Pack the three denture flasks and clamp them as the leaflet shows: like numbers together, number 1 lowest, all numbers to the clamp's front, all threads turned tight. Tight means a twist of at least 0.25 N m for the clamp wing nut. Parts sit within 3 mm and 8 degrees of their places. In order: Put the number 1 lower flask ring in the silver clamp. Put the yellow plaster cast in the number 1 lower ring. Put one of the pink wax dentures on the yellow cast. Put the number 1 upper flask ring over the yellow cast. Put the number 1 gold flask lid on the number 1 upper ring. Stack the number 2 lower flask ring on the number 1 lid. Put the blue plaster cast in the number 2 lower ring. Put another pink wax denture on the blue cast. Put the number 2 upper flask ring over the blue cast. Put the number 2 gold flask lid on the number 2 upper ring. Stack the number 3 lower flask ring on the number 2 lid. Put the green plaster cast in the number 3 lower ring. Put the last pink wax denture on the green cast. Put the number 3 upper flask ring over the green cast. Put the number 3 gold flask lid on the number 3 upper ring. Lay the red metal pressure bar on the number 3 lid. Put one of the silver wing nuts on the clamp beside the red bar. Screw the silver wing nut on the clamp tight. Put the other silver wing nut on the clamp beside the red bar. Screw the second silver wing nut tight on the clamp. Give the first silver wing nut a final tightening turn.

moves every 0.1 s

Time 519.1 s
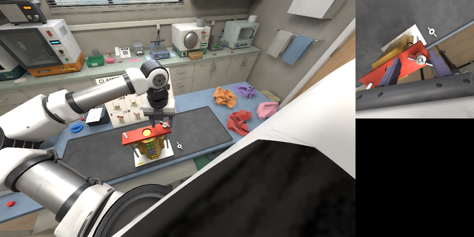C549 R482601328499600500600501498062e408555276

R479500479500499500500
R473501494
R472501508
R481500521500499500500
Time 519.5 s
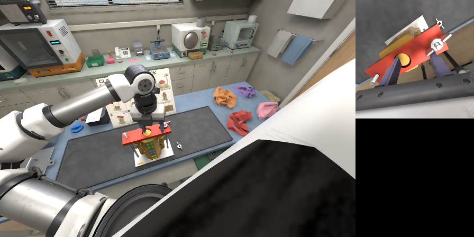C549 R472602323499600501600501499063e403559266

R494500528
R508500528500499500500
R518500523e511497530
R525500509500499500500
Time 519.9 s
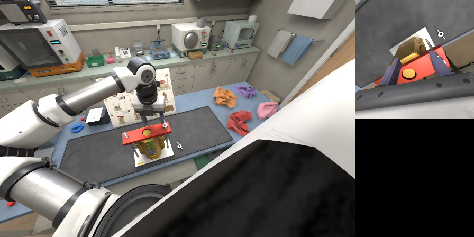C549 R474602334500600500600500500062e407558275

R528501494
R521501481501499500500
R509500473
R495500471500499500500
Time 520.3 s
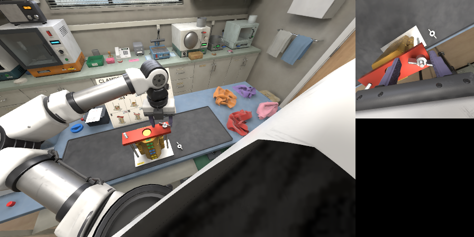C549 R482602327499600501600501501062e408556277

R489500475499499500478
R502500492
R516500511500500500471
R516501518
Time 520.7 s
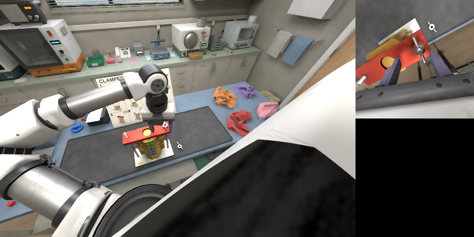C549 R483602324499600501600501502056e408555276

R508500515
R502500507
R500500502
hold
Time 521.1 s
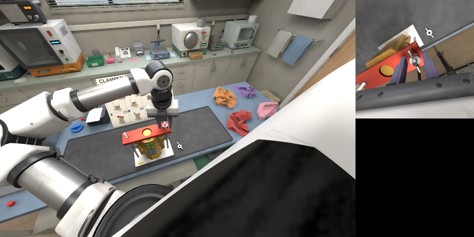C549 R485602328499600501600501502034e410554280

hold
R501488500e502498502
R505475501499502500500
R515469503496511504500
